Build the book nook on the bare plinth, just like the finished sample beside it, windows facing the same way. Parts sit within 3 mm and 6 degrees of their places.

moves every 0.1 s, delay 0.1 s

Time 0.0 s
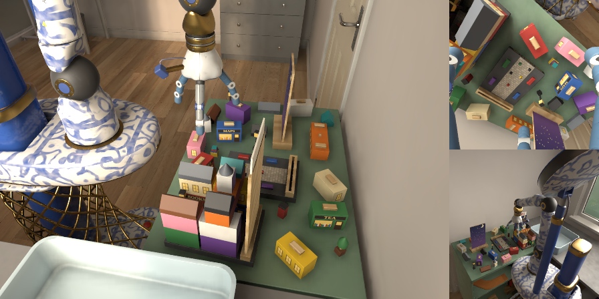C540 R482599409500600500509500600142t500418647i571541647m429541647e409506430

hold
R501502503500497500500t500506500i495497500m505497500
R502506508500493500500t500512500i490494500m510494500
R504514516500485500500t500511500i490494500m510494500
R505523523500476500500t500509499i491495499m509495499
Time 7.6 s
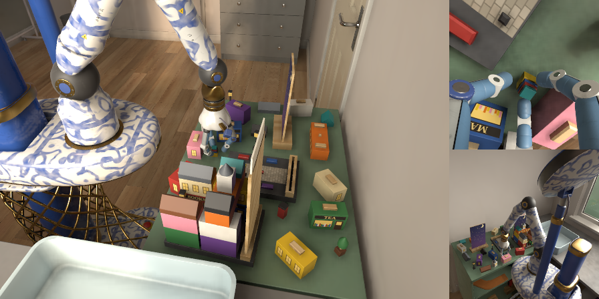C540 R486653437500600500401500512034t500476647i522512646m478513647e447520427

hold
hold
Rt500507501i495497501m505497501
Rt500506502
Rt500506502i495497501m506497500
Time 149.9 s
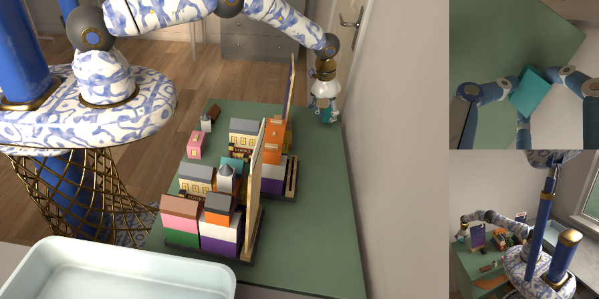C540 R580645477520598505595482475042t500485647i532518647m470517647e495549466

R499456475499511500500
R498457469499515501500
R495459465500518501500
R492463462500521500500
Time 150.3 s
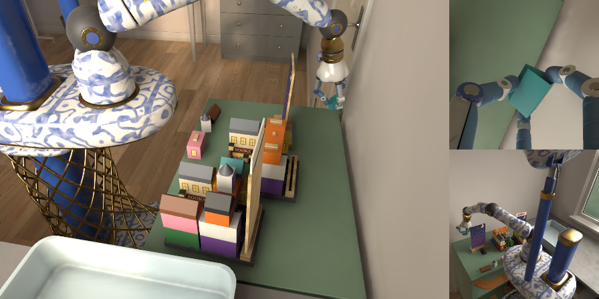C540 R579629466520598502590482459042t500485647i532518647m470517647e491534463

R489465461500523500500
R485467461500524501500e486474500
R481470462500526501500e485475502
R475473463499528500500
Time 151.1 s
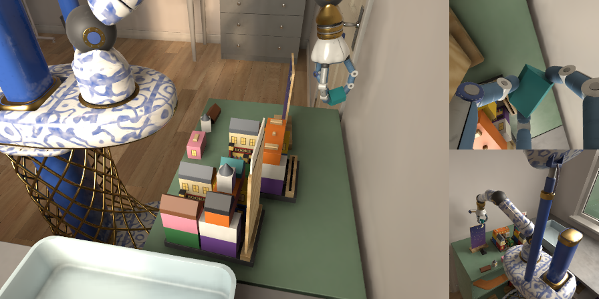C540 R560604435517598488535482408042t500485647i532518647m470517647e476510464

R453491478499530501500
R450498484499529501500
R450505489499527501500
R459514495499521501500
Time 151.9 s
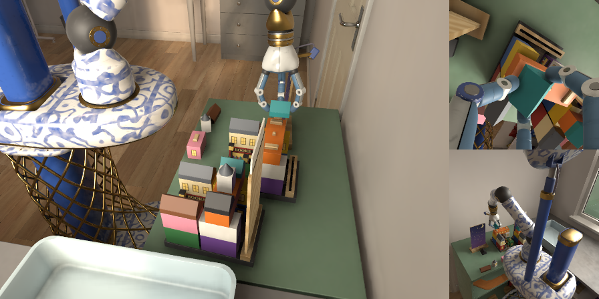C540 R528609426506598481475483405042t500485647i532518647m470517647e465502470

R500502500
hold
hold
R499504500500501500500
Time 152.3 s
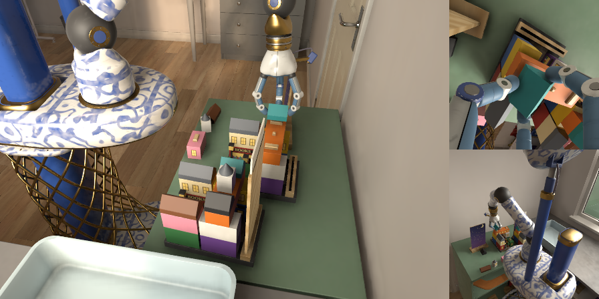C540 R528610426506598480475483405042t500485647i532518647m470517647e465502470

R499509500501501499500
R499510500
R499508500
R500507500
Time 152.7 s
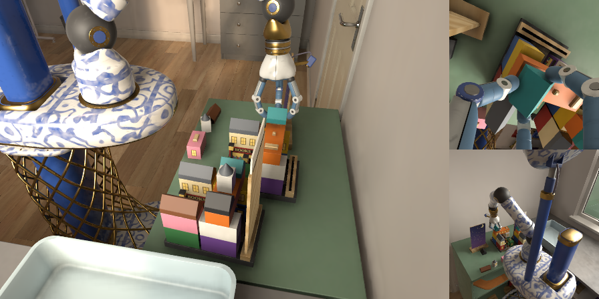C540 R528613426507598481474484405042t500485647i532518647m470517647e467503470

R500506500
R500504500
R500501500
hold
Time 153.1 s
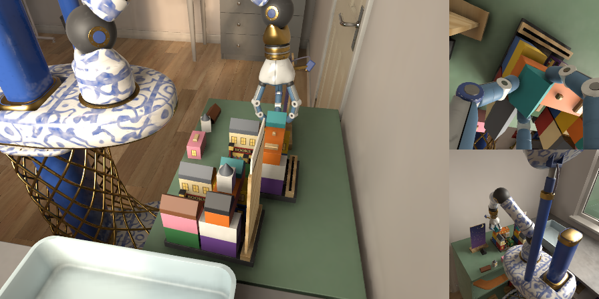C540 R528615426507598481474484405042t500485647i532518647m470517647e468504470

hold
Rt500493500i504503500m494503500
Rt500494499i507504500m492504500
Rt500494498i508505500m492505500
Rt500497500i504502500
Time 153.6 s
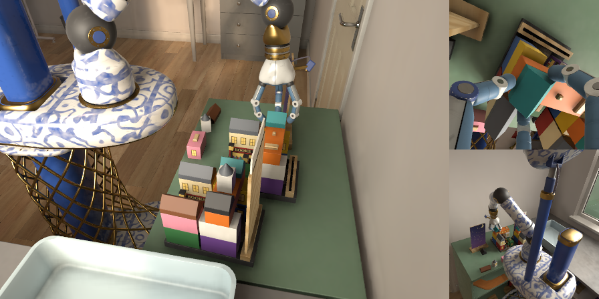C540 R528615426507598481474484405056t500478645i539522647m463521647e468504470

Rt500499501i499500500m500501500
Rt500501501
Ri497499500m502499500
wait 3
R500493500
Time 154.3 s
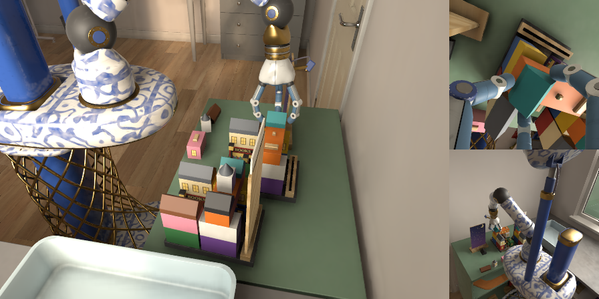C540 R528615426507598481474484405054t500479646i536521647m464521647e468504470

R500484500
R500473500
R500467500
R499472500e487492502
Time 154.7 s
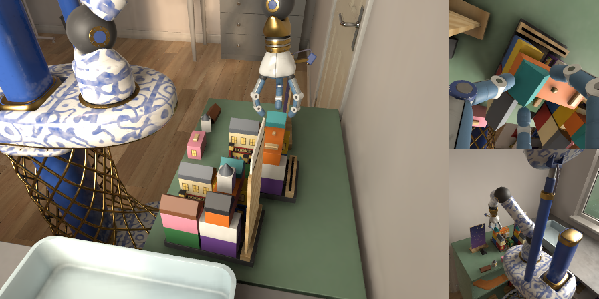C540 R528605426507598481474484405054t500479646i536521647m464521647e462500470

R500482500
R500491500
hold
hold
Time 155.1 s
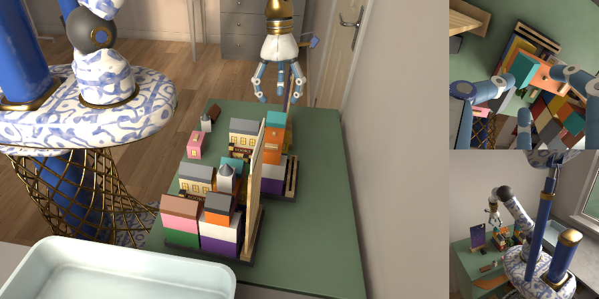C540 R528600426507598481474484405054t500479646i536521647m464521647e460499470

hold
hold
B493495500
B483488500
B474481500
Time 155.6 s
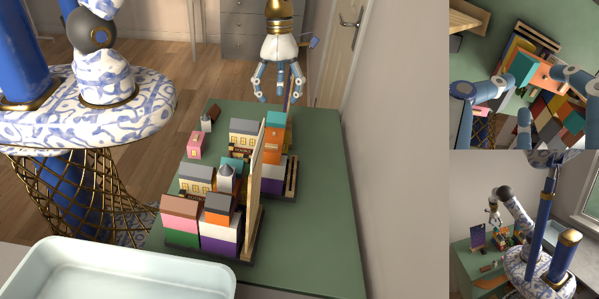C540 R525600424506598481474483405054t500479646i536521647m464521647e457499468

B472478500
B475481500
B484488500
hold
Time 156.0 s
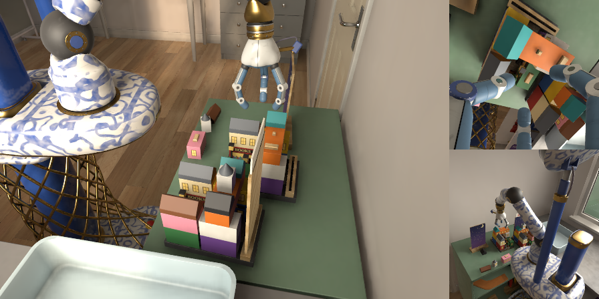C540 R514600417507598481474484405054t500479646i536521647m464521647e446499461

R502501501
hold
hold
hold
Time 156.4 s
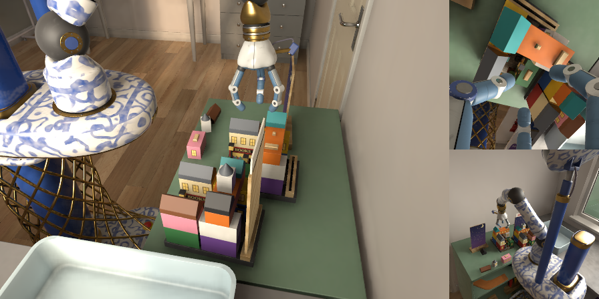C540 R514600417507598481474484405054t500479646i536521647m464521647e446499461

hold
R495502503501496501500t500489501i493496500m507496500
R487504507502490501500t500482501i498499500m502499500
R477508513504482502500t500479500i504502499m496502500
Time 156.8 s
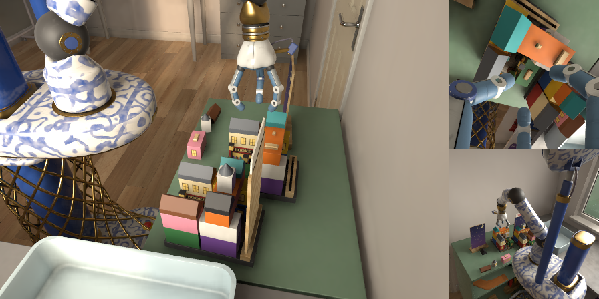C540 R512601418507598482478484404053t500473647i533519647m467519647e444497460

R469512518506474504500t500485499i507504499m493504499
R463516521507467507500m494503500
R462518522507462508500m497502500
R463520522506461509500t500499500
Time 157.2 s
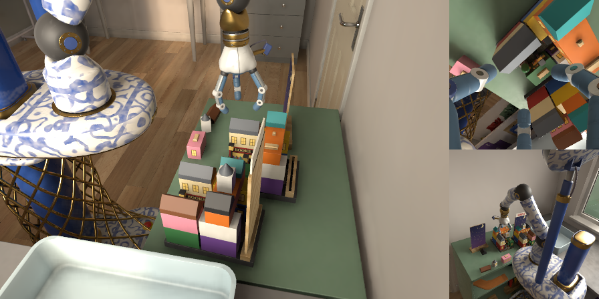C540 R499607426505600493520492402074t500455646i539522646m461522647e438491453

R466522520504461510500
R469524519503462511500
R471526518502462511500
R474529516500462511500
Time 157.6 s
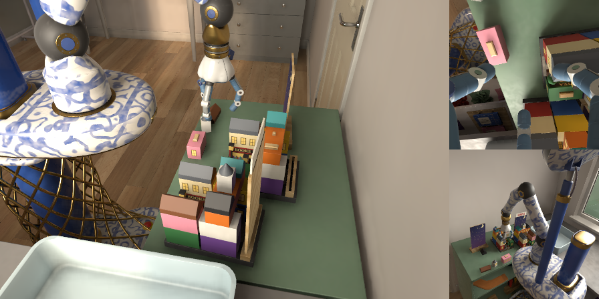C540 R485617435493600498570504429076t500454646i539523646m460523647e440492451

R477533514499462511500
R482536512498467509500
R488536508498475506500
R493528505499486503500
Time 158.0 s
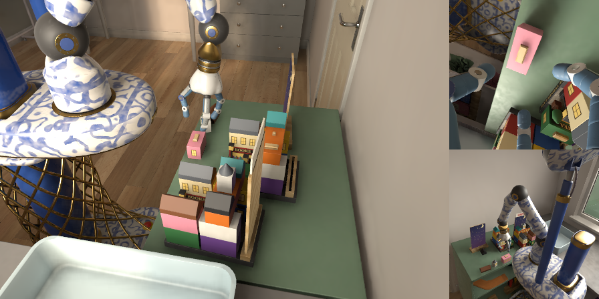C540 R475632441481598489595515472076t500454646i539523646m460523647e450500458

R497518502499494501500
R499508500
hold
hold
